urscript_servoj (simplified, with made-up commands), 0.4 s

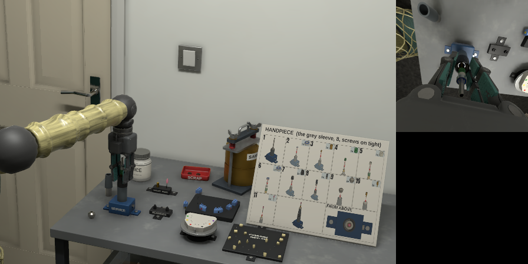R joints 129 52 65 117 -66 -86 2, 626 -216 133, 0 0 -100, 84 -54 0, 29. Torso joints 511. Base. Camera 562 -1902 896, 17 93 -34, 99 -16 5
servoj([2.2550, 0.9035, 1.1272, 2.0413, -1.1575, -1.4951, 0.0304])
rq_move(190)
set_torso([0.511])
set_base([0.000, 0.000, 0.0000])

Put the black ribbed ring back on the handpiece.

servoj([2.2544, 0.9037, 1.1266, 2.0431, -1.1585, -1.4931, 0.0318])
rq_move(158)
set_base([0.000, 0.000, 0.0004])
